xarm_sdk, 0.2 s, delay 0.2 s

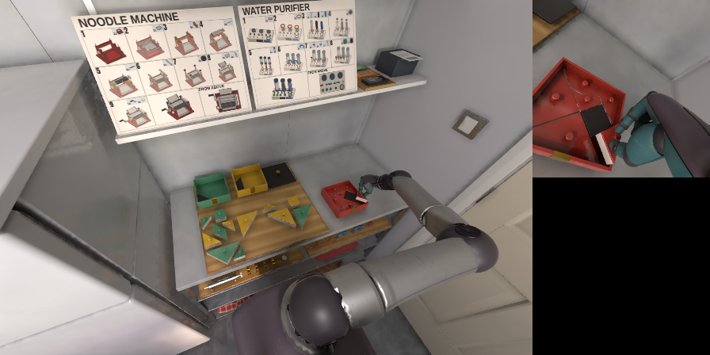R 437 -519 915, -2 -1 -100, 99 -16 -1, 2, tips 15 34 124, 16 57 126, 7 44 68, -10 41 61, -22 40 55. Base. Camera 16 123 1697, 63 -23 -74, -34 -94 0
arm.set_servo_cartesian([437.4, -519.2, 914.6, -179.2, 0.5, 80.9])
arm.set_gripper_position(16)
arm.move_thumb(15.3, 34.0, 124.2)
arm.move_index(15.8, 57.4, 125.8)
arm.move_middle(6.7, 44.2, 68.4)
arm.move_ring(-10.0, 40.7, 60.8)
arm.move_little(-21.8, 40.1, 55.4)
base.move(0.0, 0.0, 0.0)

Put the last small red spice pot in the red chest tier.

arm.set_servo_cartesian([437.7, -520.9, 884.0, -179.2, 0.5, 80.9])
arm.set_gripper_position(1)
arm.move_thumb(15.7, 38.6, 123.0)
arm.move_index(16.6, 52.4, 124.2)
arm.move_ring(-10.2, 40.3, 61.1)
arm.move_little(-21.5, 40.1, 55.4)
base.move(-0.2, 0.2, 0.0)
